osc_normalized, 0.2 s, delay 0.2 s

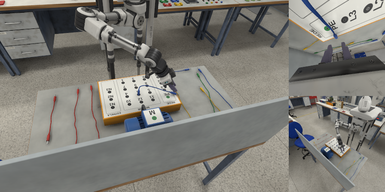R 717 92 119, 14 56 -82, -97 25 0, 30. Base. Camera 1271 -270 746, -63 23 -74, 29 96 5

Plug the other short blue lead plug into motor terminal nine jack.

[0.002, 0.001, -0.002, 0.000, 0.000, 0.000, 0.46, 0.000, 0.000, 0.000]
